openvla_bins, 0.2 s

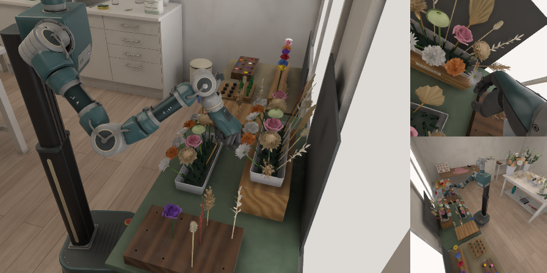R 62 19 1011, -16 73 66, 90 39 -21, 18, tips 15 30 124, 24 64 125, 6 63 125, -10 40 66, -21 39 60. Base. Camera 893, 3 -81 -59

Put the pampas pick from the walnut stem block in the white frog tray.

116 157 108 106 121 117 50 128 128 128 128 128 128 128 128 128 128 128 128 128 128 128 128 128 128
